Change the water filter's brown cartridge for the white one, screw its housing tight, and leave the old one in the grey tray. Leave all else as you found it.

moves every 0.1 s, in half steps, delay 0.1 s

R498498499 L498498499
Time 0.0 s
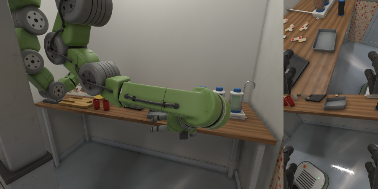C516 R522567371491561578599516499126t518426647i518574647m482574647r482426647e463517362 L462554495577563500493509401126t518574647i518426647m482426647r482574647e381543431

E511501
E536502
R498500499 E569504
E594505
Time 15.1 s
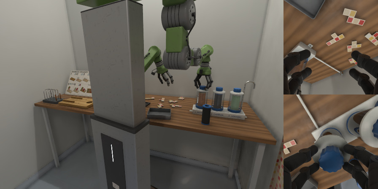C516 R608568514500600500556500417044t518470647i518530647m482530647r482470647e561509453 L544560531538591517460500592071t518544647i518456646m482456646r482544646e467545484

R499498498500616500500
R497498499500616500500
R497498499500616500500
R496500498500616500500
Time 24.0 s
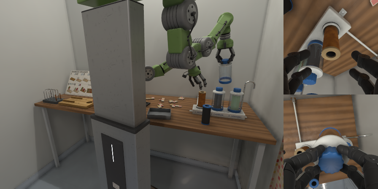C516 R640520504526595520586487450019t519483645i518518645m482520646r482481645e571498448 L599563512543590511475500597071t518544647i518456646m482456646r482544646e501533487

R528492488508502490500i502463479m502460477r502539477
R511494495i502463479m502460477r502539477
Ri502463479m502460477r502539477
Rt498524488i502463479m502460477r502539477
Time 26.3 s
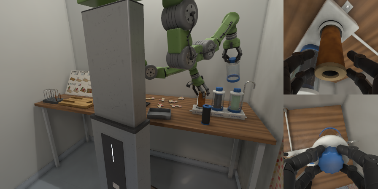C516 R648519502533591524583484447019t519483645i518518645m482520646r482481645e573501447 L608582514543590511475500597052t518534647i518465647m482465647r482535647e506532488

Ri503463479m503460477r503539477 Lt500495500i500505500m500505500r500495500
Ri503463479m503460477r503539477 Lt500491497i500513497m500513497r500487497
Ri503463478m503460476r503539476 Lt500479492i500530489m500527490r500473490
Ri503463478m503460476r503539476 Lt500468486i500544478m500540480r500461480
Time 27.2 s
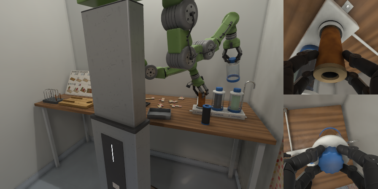C516 R648519502533591524583484447019t519483645i518518645m482520646r482481645e573501447 L608582514543590511475500597038t519527646i518472646m482477645r482522645e506531488

Ri503463479m503460477r503539477 L489432498t499477492i500533487m500526489r500476490
Ri503463479m503460477r503539477 L473418496t499474490i500537484m500530486r500471487
Ri503463478m503460476r503539476 L440438492500498500500t499471488i500541480m500534483r500468484
Ri503463478m503460476r503539476 L405472487499496503500t499470487i500543479m500535482r500466483
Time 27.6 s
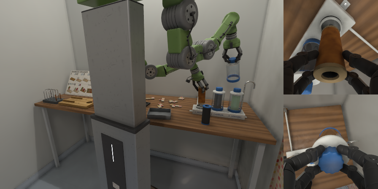C516 R648519502533591524583484447019t519483645i518518645m482520646r482481645e573500447 L606570514544589511475500597038t519527646i518472646m482477645r482522645e505531488

Ri503463478m503460476r503539476 L386496485498494504500
Ri503463479m503460477r503539477 L383500484499494503500m500535483
Ri503463478m503460476r503539476 L383504484499494503500
Ri503463478m503460476r503539476 L383504484499494503500
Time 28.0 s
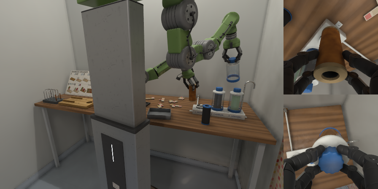C516 R648519502533591524583484447019t519483645i518518645m482520646r482481645e573500447 L585567511542590513472500596038t519527646i518473646m482478645r482522645e489540484

Ri503463478m503460476r503539476 L385504483498494504500
Ri503463478m503460476r503539476 L385504483498494504500
Ri503463478m503460476r503539476 L383504484498494504500
Ri503463478m503460476r503539476 L383506484
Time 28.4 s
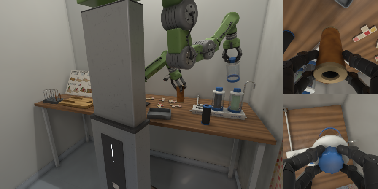C516 R648519502533591524583484447019t519483645i518518645m482520646r482481645e574500447 L562568508541590514468500595038t519527646i518473646m482478645r482522645e470545480

Ri503463478m503460476r503539476 L383504484499496503500
Ri503463478m503460476r503539476 L383508484499494503500
Ri503463478m503460476r503539476 L393520485499494503500
Ri503463478m503460476r503539476 L412536487499496503500
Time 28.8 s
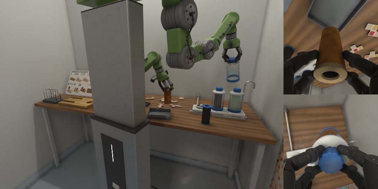C516 R648519502533591524583484447019t519483645i518518645m482520646r482481645e574500447 L538569506539591514464501593038t519527646i518473646m482478645r482522645e449546473

Ri504463478m503460476r503539476 L444544492499496503500
Ri504463478m503460476r503539476 L473540496
Ri504463478m503460476r503539476 L492526498
Ri504463478m504460476r503539476
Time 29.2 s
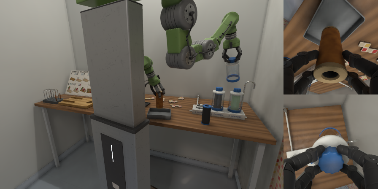C516 R648519502533591524583484447019t519483645i518518645m482520646r482481645e574500447 L526577504537591515462500592038t519527646i518473646m482478645r482522645e435545467

Ri504463478m504460476r503539476
R496496498i504463478m504460476r504539476 Li501542478r501466483
Ri504463478m504460476r504539476 Li501542478r501466483
Ri504463478m504460476r504539476 Lm501534484
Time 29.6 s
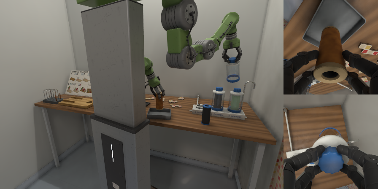C516 R648519502533591524583484447019t519483645i518518645m482520646r482481645e574500447 L526578504537592515462500592038t519527646i518473646m482478645r482522645e435545467

Ri504463478m504460476r504539476
Ri504463478m504460476r504539476 L499500498
Ri504463478m504460476r504539476
Ri504463478m504460476r504539476
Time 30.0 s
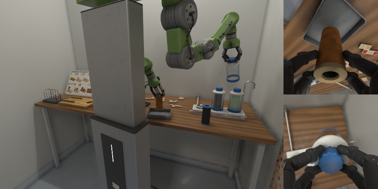C516 R648519502533591524583484447019t519483645i518518645m482520646r482481645e574500447 L526578504537592515462500592038t519527646i518473646m482478645r482522645e435545467

Ri504463478m504460476r504539476
Ri504463478m504460476r504539476
Ri504463478m504460476r504539476 L497506499
Ri504463478m504460476r504539476 L500522500501500502500
Ri504463478m504460476r504539476 L501538502499500503500i501542478m501534484r501467483
Ri504463478m504460476r504539476 L501550502499500503500
